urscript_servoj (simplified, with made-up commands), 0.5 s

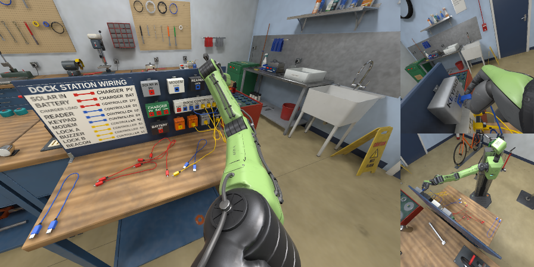R joints 50 71 68 -91 111, 395 -806 339, 54 -60 -59, -75 -66 -2, 0, tips 10 38 122, 16 61 125, 6 45 63, -10 43 56. Torso joints 660. Base. Head -60 36. Camera 91 -72 552, 41 -71 -58, -86 -50 0
servoj([0.8765, 1.2450, 1.1886, -1.5901, 1.9367])
rq_move(254)
set_thumb([0.010, 0.038, 0.122])
set_index([0.016, 0.061, 0.125])
set_middle([0.006, 0.045, 0.063])
set_ring([-0.010, 0.043, 0.056])
set_torso([0.660])
set_base([0.000, 0.000, 0.0000])
set_head([-1.0439, 0.6200])

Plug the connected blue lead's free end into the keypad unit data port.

servoj([0.9544, 1.2218, 1.1382, -1.6034, 1.8591])
rq_move(255)
set_thumb([0.020, 0.070, 0.106])
set_index([0.023, 0.026, 0.106])
set_middle([0.006, 0.044, 0.063])
set_base([0.000, 0.000, 0.0003])
